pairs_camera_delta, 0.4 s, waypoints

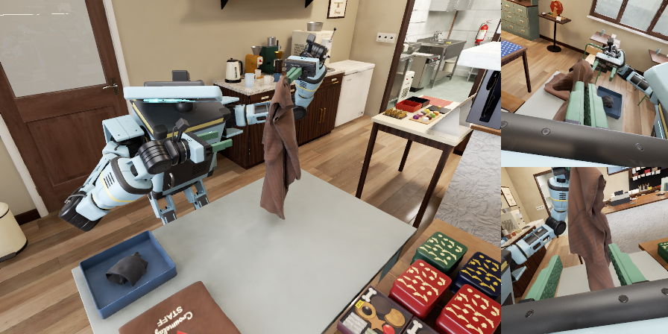R -90 -86 847, 77 -29 56, 63 41 -66, 66. L 127 -293 916, -54 63 -55, -83 -29 48, 4. Base. Camera 1649, 0 -86 -51

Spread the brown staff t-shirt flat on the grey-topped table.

R: position x=+0 y=+0 z=+0 rotation rx=-0.1 ry=+0.1 rz=+0.0 | L: position x=+0 y=+0 z=+0 grip=-1 | base forward=+0 left=+0 turn_left=+0.0
